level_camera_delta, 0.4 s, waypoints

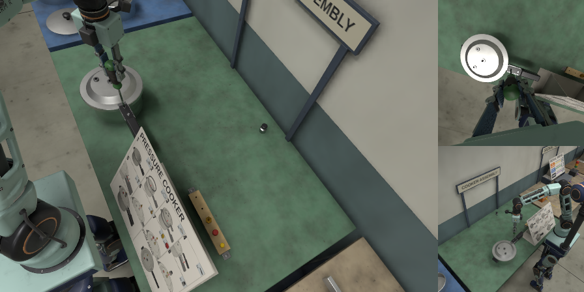R -243 599 576, 0 100 0, 91 0 -42, 30. Base. Camera 1767, 9 86 50, 99 -10 0

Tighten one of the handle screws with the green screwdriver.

R501501499500588500491 B500500500
